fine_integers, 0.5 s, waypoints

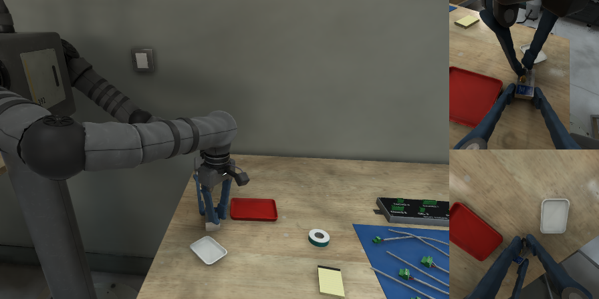R 594 -239 46, 0 -1 -100, -69 -73 1, 12. L 579 -178 24, 1 -71 -71, -100 -1 0, 39. Camera 573 -866 528, 6 91 -41, 100 -6 0
59357,-23865,4624,29115,-11603,-1,1162,57924,-17837,2441,17746,-17481,7329,3926

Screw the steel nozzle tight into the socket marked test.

58366,-24054,4669,17342,-26122,107,862,57928,-17830,2439,17742,-17482,7320,2647
